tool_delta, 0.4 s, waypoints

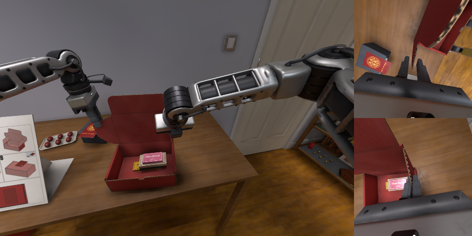R -18 317 373, -10 85 52, 98 -2 21, 2. L -289 287 395, 12 99 1, 25 -2 -97, 21. Base. Head -14 34. Camera 494, 0 56 83, 100 0 0

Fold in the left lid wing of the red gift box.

R500500500499500499498 L499500514501500500492 B500500500 E500500
